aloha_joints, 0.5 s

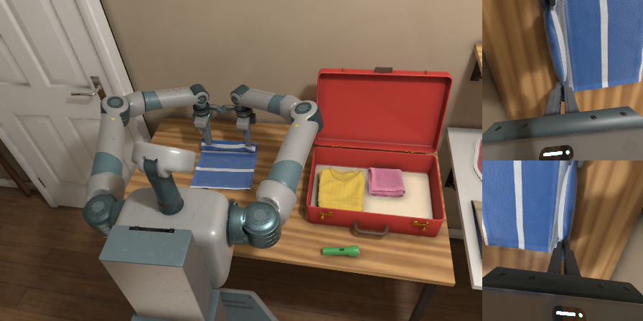R joints 97 19 -105 78 99 -79 -31, 693 -86 810, 0 -1 -100, 100 -3 0, 6. L joints 101 18 -112 78 104 -75 -36, 694 94 811, -1 0 -100, -100 2 1, 9. Torso joints 574. Base. Camera -578 -393 2050, 67 19 -72, 15 -98 -11
[1.758, 0.321, -1.949, 1.362, 1.821, -1.308, -0.621, 0.07, 1.692, 0.328, -1.830, 1.368, 1.723, -1.384, -0.534, 0.05, 0.574, 0.000, 0.000, 0.000]

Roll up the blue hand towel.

[1.823, 0.374, -2.021, 1.607, 1.607, -1.143, -0.381, 0.05, 1.743, 0.386, -1.894, 1.607, 1.521, -1.250, -0.310, 0.04, 0.574, 0.000, 0.000, 0.000]
